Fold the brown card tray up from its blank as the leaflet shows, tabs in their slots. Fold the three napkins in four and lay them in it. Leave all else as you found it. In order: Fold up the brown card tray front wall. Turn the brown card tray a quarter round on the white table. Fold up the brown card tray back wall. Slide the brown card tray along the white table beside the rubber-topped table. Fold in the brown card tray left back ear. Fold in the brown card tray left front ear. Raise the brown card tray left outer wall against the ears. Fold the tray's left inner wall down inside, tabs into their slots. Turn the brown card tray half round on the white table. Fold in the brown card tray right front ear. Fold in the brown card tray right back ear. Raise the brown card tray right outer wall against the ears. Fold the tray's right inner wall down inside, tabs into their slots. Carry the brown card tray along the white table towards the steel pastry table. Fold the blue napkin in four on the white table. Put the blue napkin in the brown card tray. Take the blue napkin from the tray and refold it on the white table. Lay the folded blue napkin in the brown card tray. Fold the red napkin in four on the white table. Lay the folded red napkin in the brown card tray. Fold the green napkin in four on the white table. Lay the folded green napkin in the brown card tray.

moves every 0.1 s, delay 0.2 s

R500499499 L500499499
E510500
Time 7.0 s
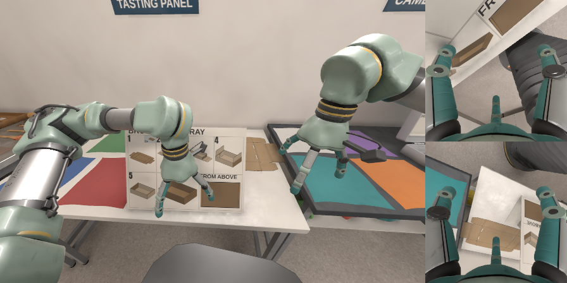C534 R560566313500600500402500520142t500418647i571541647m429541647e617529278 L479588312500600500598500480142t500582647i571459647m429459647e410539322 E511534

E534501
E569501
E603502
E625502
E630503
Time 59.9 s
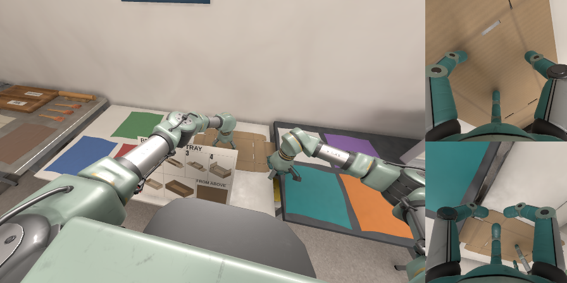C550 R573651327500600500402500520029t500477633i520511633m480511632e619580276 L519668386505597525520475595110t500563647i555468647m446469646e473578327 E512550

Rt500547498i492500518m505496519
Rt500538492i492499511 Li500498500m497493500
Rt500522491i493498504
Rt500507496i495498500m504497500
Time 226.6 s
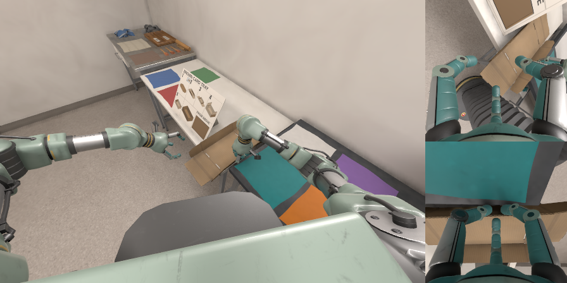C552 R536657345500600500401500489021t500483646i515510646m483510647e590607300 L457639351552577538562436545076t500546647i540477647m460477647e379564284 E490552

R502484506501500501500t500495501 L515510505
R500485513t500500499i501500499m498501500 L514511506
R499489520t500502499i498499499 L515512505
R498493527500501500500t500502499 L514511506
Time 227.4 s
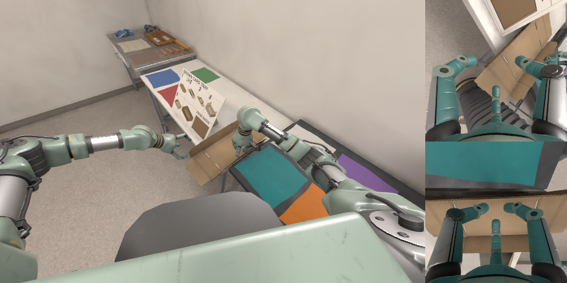C552 R535651353500600500401500490031t500476647i521512647m480511646e587603306 L464645354552577538562436545076t500546647i540477647m460477647e386570290 E490552

R498506532500500500500 L514511504
R498509527 L513510504
R498512524 L514509503
R498514518 L512509503
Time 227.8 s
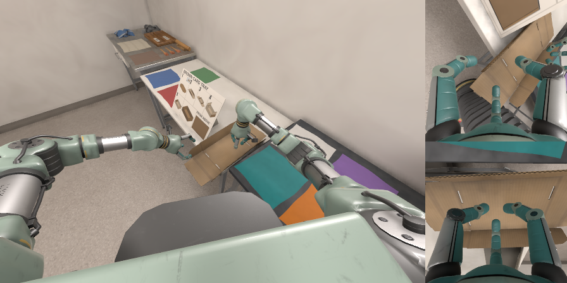C552 R535652365500600500401500490030t500477647i520512646m480511646e579602310 L469650356552577538562436545076t500546647i540477647m460477647e390573292 E490552

R499515513 L513509502
R500516508 L511508502
R500517504 L512508502
R500518502 L512508502
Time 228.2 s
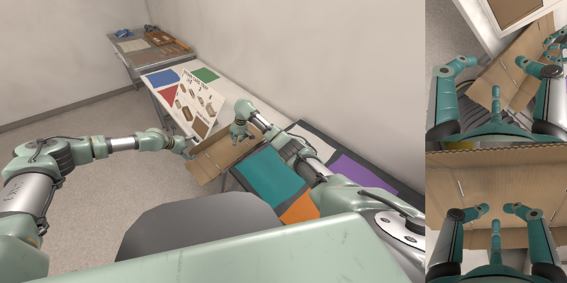C552 R535657373500600499401500490030t500477647i520512646m480511646e572601313 L473653358552577538562436545076t500546647i540477647m460477647e395576294 E490552

R500518500 L512508502
R500514500 L510506501
R499508499 L506503500
hold
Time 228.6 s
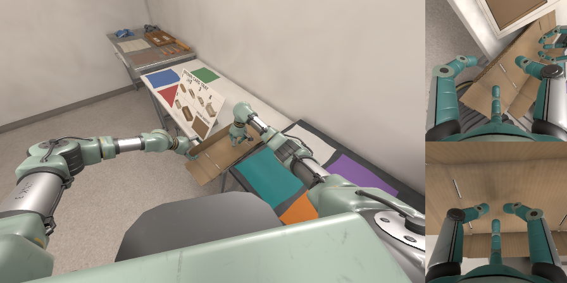C552 R534663374500600500401500490030t500477647i520512646m480511646e569603313 L477656359552577538562436545076t500546647i540477647m460477647e399579296 E490552

hold
hold
hold
hold
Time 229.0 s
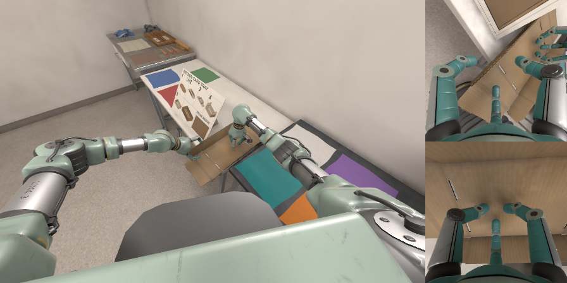C552 R534666375500600500401500490030t500477647i520512646m480511646e568603312 L478658360552577538562436545076t500546647i540477647m460477647e400580296 E490552

hold
L500498498
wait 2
R500500498
R500503498
R501506498
R500507499 L500499498
R500507499
R500507499
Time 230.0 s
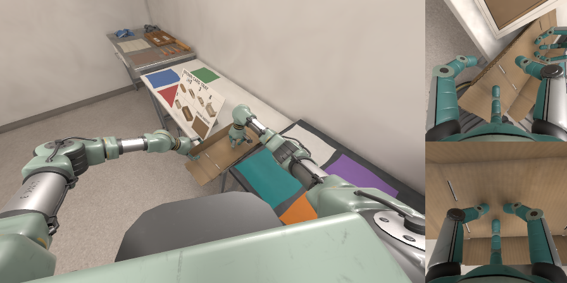C552 R534667375500600500401500490030t500477647i520512646m480511646e568604312 L478657360552577538562436545076t500546647i540477647m460477647e400580296 E490552

R500509498
R500510498
R500511498i500500501
Rt500499501
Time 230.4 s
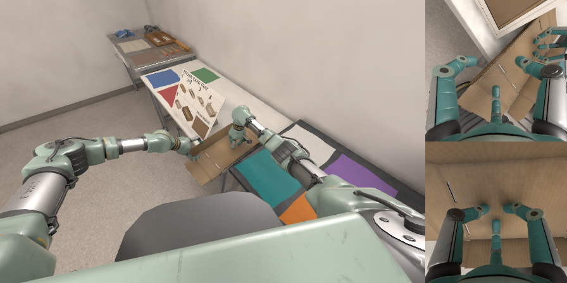C552 R534668376500600500401500490029t500478646i520512646m480511646e567604313 L478657360552577538562436545076t500546647i540477647m460477647e400580297 E490552

R500512498
Rt500504499i495497498m505497498
Rt500508497i490494496m510494496
Rt500510497i488493495m512493495
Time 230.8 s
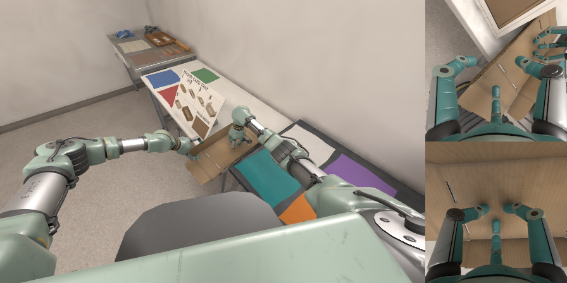C552 R534668376500600500400500490029t500478646i520512646m480511646e567603314 L478658361552576538562436545076t500546647i540477647m460477647e400580298 E490552

Rt500508497i490494495m510494495
Rt500502501i496498499m504498499
Rt500495503i502501502m497501502
Rt500492505i506503504m494503504
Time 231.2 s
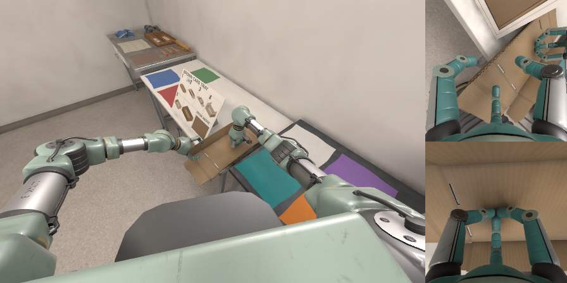C552 R535670376501600500401501490002t500490640i508505640m493504640e566603313 L478658360552577538562436545076t500546647i540477647m460477647e400580297 E490552

Rt500490505i508504504m492505504 L502498497
R499508495i508505504m491505504 L508496490499498501500
R500510495t500491505i508505504m492505504 L515494482498496502500
R500512495t500491505i508505504m492505504 L520494478498494503500
